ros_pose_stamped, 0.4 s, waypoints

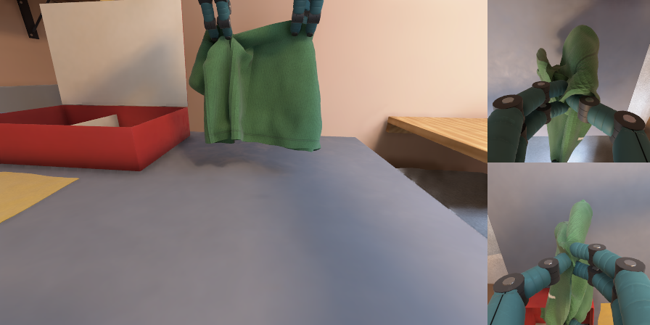R 593 -25 1043, 5 6 -100, -100 0 -5, 0, tips 0 -6 143, 12 9 145, -12 9 145. L 599 107 1040, 7 -5 -100, 100 0 6, 0, tips 0 6 142, 12 -8 145, -12 -7 144. Base. Head 8 22. Camera 191 13 969, 92 13 -37, 14 -99 0
right_pose: {position: {x: 0.5933, y: -0.0255, z: 1.0429}, orientation: {x: -0.707, y: 0.707, z: 0.001, w: 0.039}}
right_gripper: {position: 0.0000}
right_thumb: {thumb_x: 0.0000, thumb_y: -0.0057, thumb_z: 0.1427}
right_index: {index_x: 0.0115, index_y: 0.0091, index_z: 0.1451}
right_middle: {middle_x: -0.0115, middle_y: 0.0089, middle_z: 0.1450}
left_pose: {position: {x: 0.5988, y: 0.1071, z: 1.0402}, orientation: {x: 0.706, y: 0.707, z: 0.006, w: 0.040}}
left_gripper: {position: 0.0000}
left_thumb: {thumb_x: 0.0000, thumb_y: 0.0058, thumb_z: 0.1422}
left_index: {index_x: 0.0115, index_y: -0.0084, index_z: 0.1449}
left_middle: {middle_x: -0.0115, middle_y: -0.0071, middle_z: 0.1443}
base: {forward: 0.0000, left: 0.0000, turn_left: 0.000}
head: {pan: 0.138, tilt: 0.384}

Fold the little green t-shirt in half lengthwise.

right_pose: {position: {x: 0.6459, y: -0.0261, z: 1.0455}, orientation: {x: -0.701, y: 0.705, z: -0.054, w: 0.092}}
right_thumb: {thumb_x: 0.0000, thumb_y: 0.0098, thumb_z: 0.1343}
right_index: {index_x: 0.0115, index_y: -0.0055, index_z: 0.1382}
right_middle: {middle_x: -0.0115, middle_y: -0.0054, middle_z: 0.1382}
left_pose: {position: {x: 0.6512, y: 0.1054, z: 1.0416}, orientation: {x: 0.702, y: 0.704, z: 0.061, w: 0.092}}
left_thumb: {thumb_x: 0.0000, thumb_y: -0.0092, thumb_z: 0.1340}
left_index: {index_x: 0.0115, index_y: 0.0051, index_z: 0.1389}
left_middle: {middle_x: -0.0115, middle_y: 0.0057, middle_z: 0.1383}
base: {forward: 0.0000, left: -0.0001, turn_left: 0.000}
